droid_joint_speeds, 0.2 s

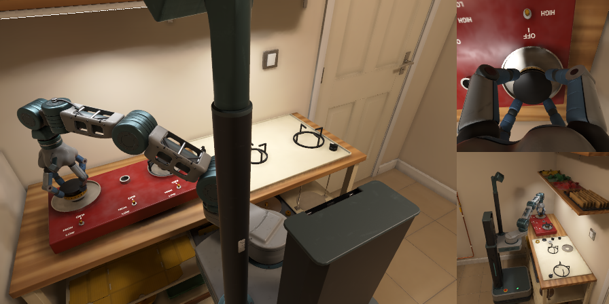R joints -27 -27 49 41 2 90 8, 510 485 123, 0 0 -100, 72 70 0, 71, tips 0 -46 156, 45 0 157, 0 44 157, -45 0 157. Torso joints 552. Base. Camera -341 304 711, 74 -35 -57, -45 -89 -3

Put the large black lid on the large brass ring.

[0.02, -0.03, -0.01, 0.01, 0.01, 0.00, 0.01, 0.65, 0.000, 0.000, 0.000, 0.000, 0.000, 0.000, 0.000, 0.000, 0.000, 0.000, 0.000, 0.000, 0.000, 0.000, 0.000, 0.00]
